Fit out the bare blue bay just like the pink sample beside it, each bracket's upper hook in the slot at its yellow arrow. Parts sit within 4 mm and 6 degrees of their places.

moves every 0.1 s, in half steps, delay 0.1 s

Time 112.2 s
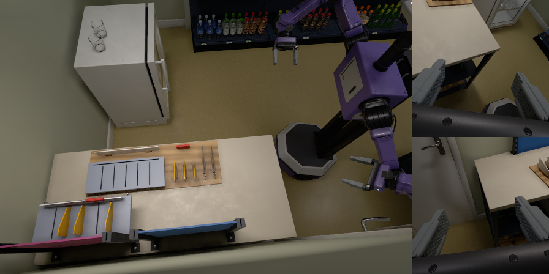C565 R604725458498536407400499502094e675689553 L648727320434558547548485587094e724763321

hold
R500496500 L500496500
R500484500e500484500 L500484500e500484500
R500468500e500468500 L500468500e500468500
R500450500e500452500 L500450500e500452498
R500438502e502444500 L500436502e497442495
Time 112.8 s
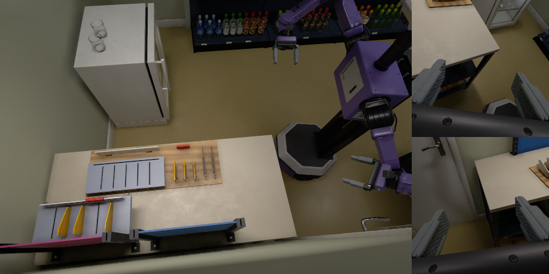C565 R604721458498536407400499502094e676685553 L648723320434558547548485587094e724759321

R500438500e502444500 L500438502e497440497
R500438500e502444500 L500440500e498442499
R500444500e500446500 L500446500e500446500
R500448500e500446500 L500448500e500448500
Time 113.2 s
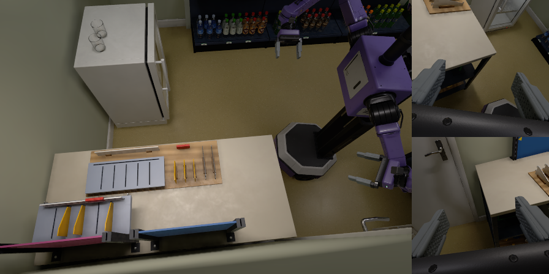C565 R604711458498536407400499502094e676675553 L648713320434558547548484587094e723749321

R500448500e500446500 L500448500e500448500
R500448500e500446500 L500446500e500446500
R500446500e500446500 L500446500e500446500
R500452500e500448500 L500450500e502450501
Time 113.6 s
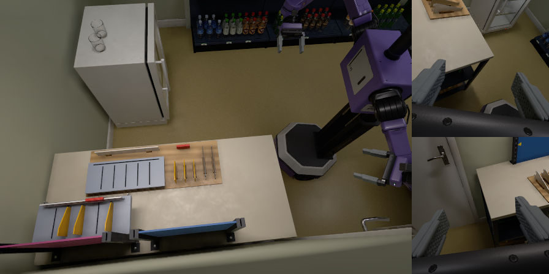C565 R604702458498536407400499502094e676666553 L648704320434558547548485587094e723740321

R500462500e499454502 L500462500e506458507
Re499470502
hold
R500498502
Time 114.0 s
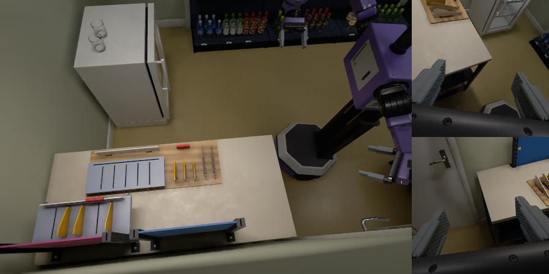C565 R604696458498536407400499502094e675661553 L648698320434558547548485587094e724735321

L500498500
hold
hold
B500500497
B500500487
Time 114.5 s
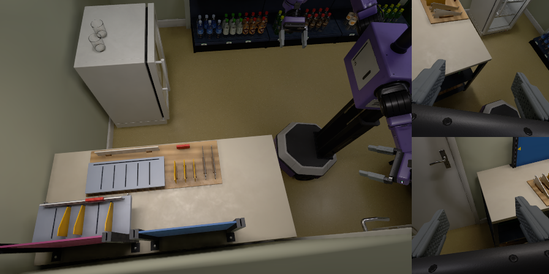C565 R604696459498536407400499502094e676661553 L648698320434558547548485586094e724735321

B500500472
B500500457
R499500504 L497498505 B500500445
R501500506 B500500435
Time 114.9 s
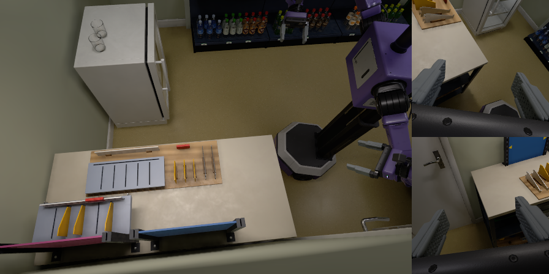C565 R607696472488536407401499513094e688661558 L634698330440558554557484580094e710735322

R501500504 L499498504 B500500429
B500500426
L500500502 B500500426
B500500428
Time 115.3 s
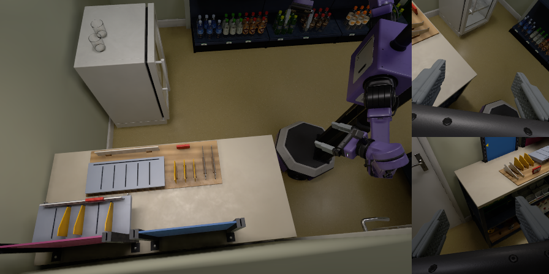C565 R616696498468536412406499534094e714661563 L611698353453558566573484566094e684735328

B500500434
B500500443
B500500455
L501500496 B500500469
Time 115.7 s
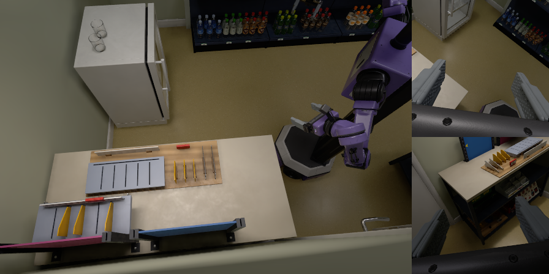C565 R627696516453536419413499550094e735661564 L597698374465559573584485553094e665735337

B500500483
R499500496 L502500493 B501500496
L501500496 B506500504
R497500497 B512500508
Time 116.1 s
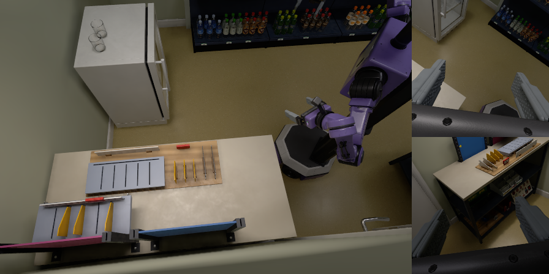C565 R628696518451536420415499552094e737661564 L596698377467558574585485550094e661735339

B518500511
B524500515
B531501519
B537501522
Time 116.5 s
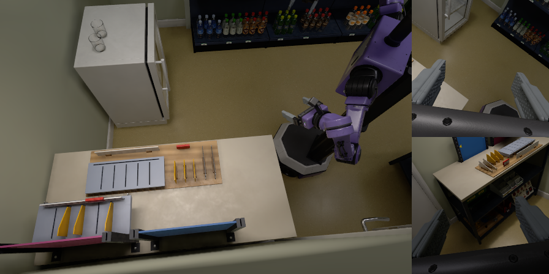C565 R617696520454536418413499549094e724661570 L590698377464558573583485554094e658735342

L498500499 B542501524
B547501526
L498500500 B552501530
B557502533
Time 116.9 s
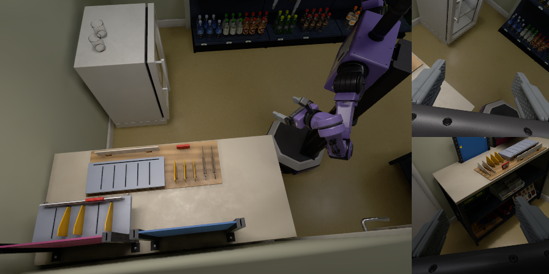C565 R594696521461536415409499542094e697661579 L579698377458558570578485560094e649735348

B560502536
B564502537
B567502538
B570503541
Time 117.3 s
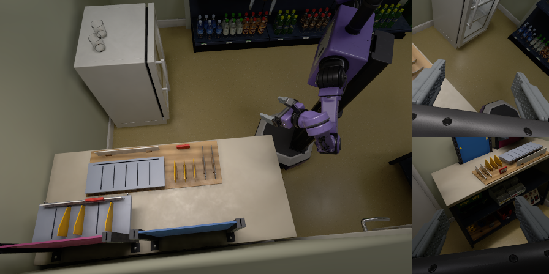C565 R564696520470536411405499531094e659661590 L564698375451558565571485568094e637735354

B572503542
B573503541
B574503542
R500500498 B575503543
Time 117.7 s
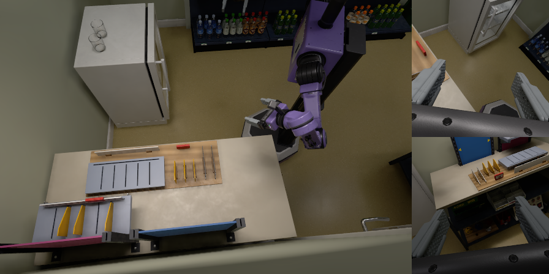C565 R528696515482536408402499519094e615661596 L547698372443558558562485577094e623735359

L501500498 B575503543
B574503543
B573503542
B571503540
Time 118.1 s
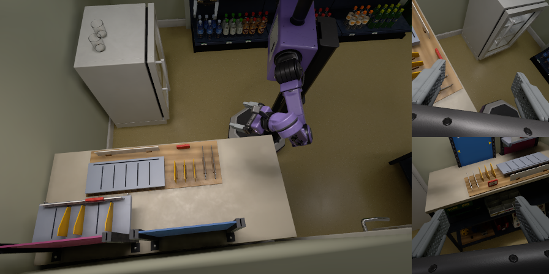C565 R493696505494536407400499506094e568661596 L531698365436558550551485584094e607735363

B569503539
L502500500 B566503538
B562503535
B558502533
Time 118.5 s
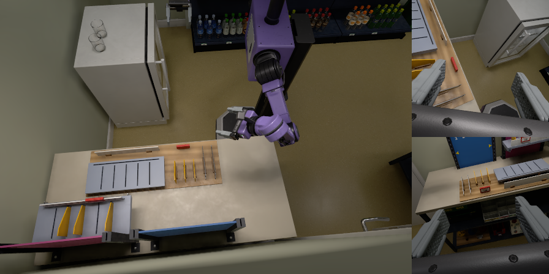C565 R463696492505536407400499494094e527661592 L517698358431559542541484590094e593735365

B555502530
B551502528
B545502526
B539501522
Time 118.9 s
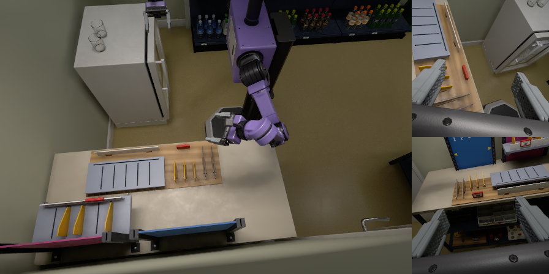C565 R443696482513536407401499486094e503661587 L508698352427558536534485593094e584735365

B534501518
R505496503 L502498501 B529501515
B523501513
B516501508
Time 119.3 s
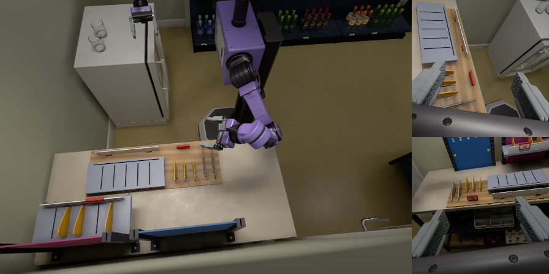C565 R429696473518536408402499480094e479661580 L501698347425558532528484595094e575735364

B509501505
R507498502
L507498502
hold
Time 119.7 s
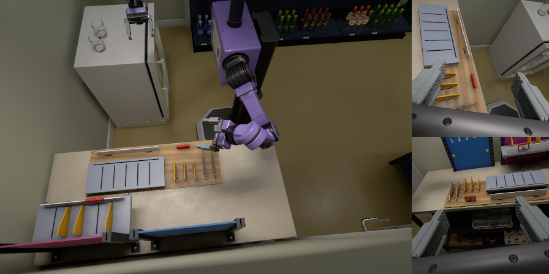C565 R427696472518536408402499480094e476661580 L499698346425558532528485595094e573735364

R500500500
hold
hold
hold
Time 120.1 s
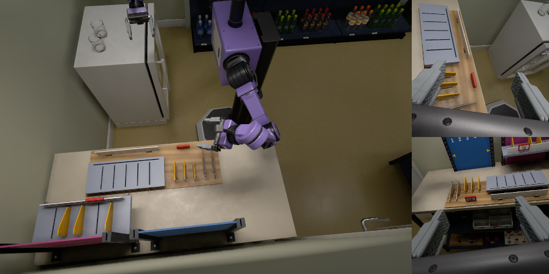C565 R427696472519536408402499480094e476661580 L500698346425558531528485595094e574735364

hold
hold
hold
hold
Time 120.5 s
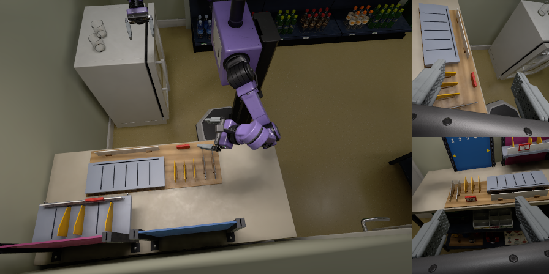C565 R427696472519536408402499480094e476661579 L500698346425558531528485595094e574735364

B501500500
B507500504
B517500509
B530500513
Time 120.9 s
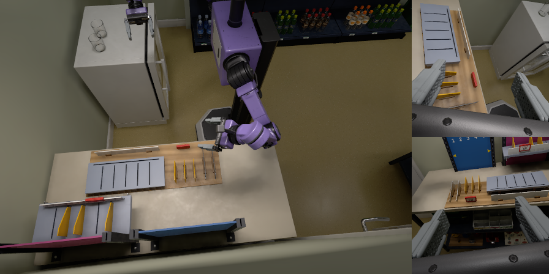C565 R426696469521536409403499477094e470661577 L501697345424558529525485596094e574735364

B541500514
B550500519
B557501525
L500500500 B563501529
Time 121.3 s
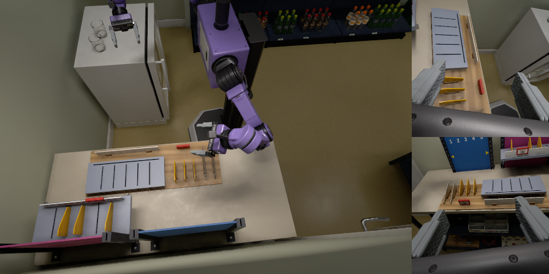C565 R406696456527536411404499471094e444661567 L490698338423558524519485597094e562735362

B566501531
R501500496 B566501532
B564501533
B561501532
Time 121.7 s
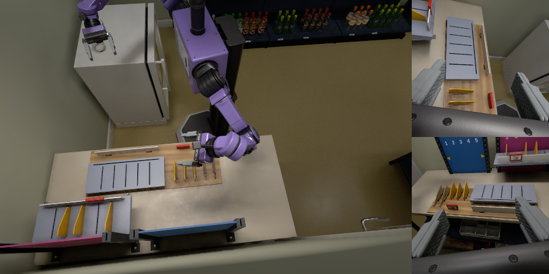C565 R381696436536536414408499461094e409660551 L477698326421558517509485598094e547735358

B555501529
B547500525
B537500519
L505498503 B526500515
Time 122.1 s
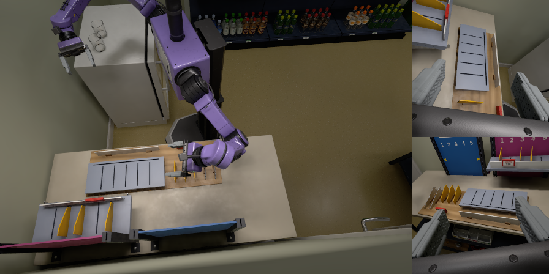C565 R366696421541536416410499455094e389660539 L468698318420559511503484599094e537735355

R505496505 B513500510
B504500505
B499500509
L505498503 B499500518
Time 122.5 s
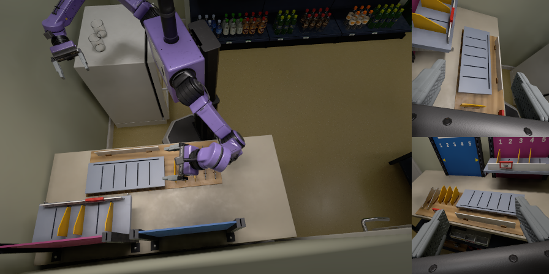C565 R363696416544536417412499453094e380661533 L468698316419558509500485599094e534735354

B500500527
L499502496 B500500535
B500500542
R502500500 B500500549
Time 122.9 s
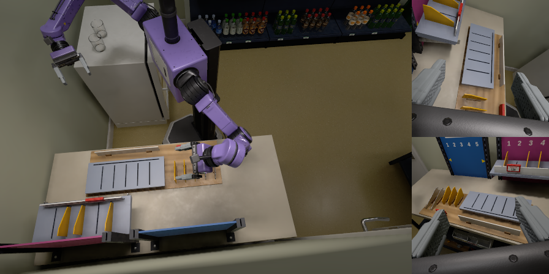C565 R368696405551536422417499445094e374661524 L482698316419559501491484598094e545735360

R504498501 B500500555
B500500561
L502500500 B500500567
B500500571
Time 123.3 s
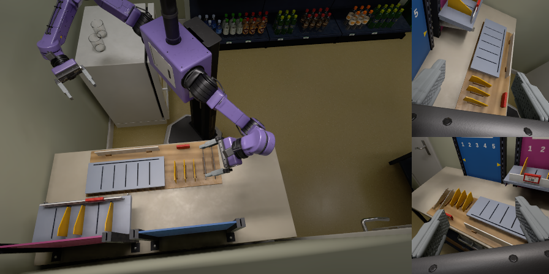C565 R380696387564536432428499431094e364660504 L508698319420558487473485595094e562735374

B500500576
R502500500 B500500579
B500500582
B499500583
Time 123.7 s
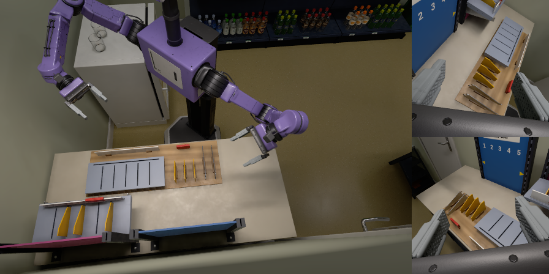C565 R400696366578536449446499416094e358660477 L540698330425558469452484586094e580735396

B499500585
L500500502 B500500585
B500500584
B500500582
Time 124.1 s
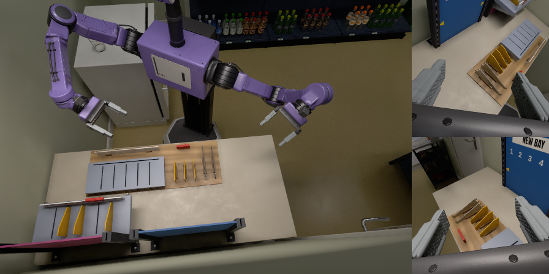C565 R426696350588536470468499405094e358660447 L571698351435558451432484572094e593735424

B500500579
B500500576
B499500572
B499500567
